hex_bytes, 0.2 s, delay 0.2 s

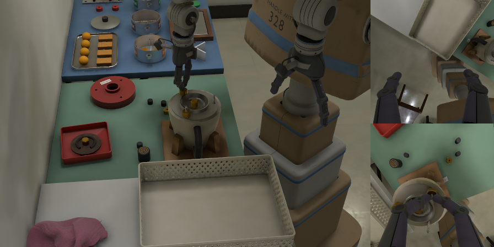R -7 911 1246, 0 100 0, 37 0 93, 3, tips 0 -11 144, 0 8 145. L 256 722 912, 0 100 0, -63 0 78, 126, tips 0 75 146, 0 -74 147. Base. Camera 1103, 0 65 76, 100 0 0

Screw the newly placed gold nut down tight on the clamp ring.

7F57F980B80D800CC4DEE8007F08048008158077FB7FA7FF800800800000800800800800800800800800800
